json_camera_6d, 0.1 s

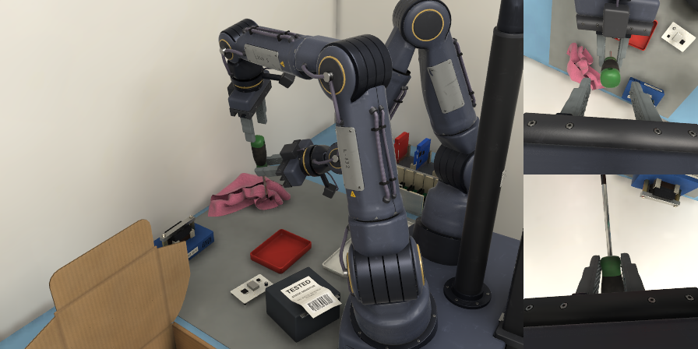R 5 -19 1396, -78 8 62, -41 69 -60, 26. L -12 -104 1309, 12 69 71, -40 69 -60, 52. Base. Camera 939, -5 -86 -52
{"right": {"position": [0.005, -0.019, 1.396], "rotation": [0.471, 0.723, 0.505, -0.407, 0.686, -0.603], "gripper": 0.026}, "left": {"position": [-0.012, -0.104, 1.309], "rotation": [0.907, 0.215, -0.362, -0.404, 0.690, -0.601], "gripper": 0.052}, "base": [0.000, 0.000, 0.000]}

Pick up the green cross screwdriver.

{"right": {"position": [0.005, -0.019, 1.395], "rotation": [0.470, 0.724, 0.506, -0.407, 0.686, -0.603], "gripper": 0.000}, "left": {"position": [-0.012, -0.104, 1.308], "rotation": [0.907, 0.216, -0.361, -0.404, 0.689, -0.601], "gripper": 0.052}, "base": [0.002, 0.002, 0.002]}
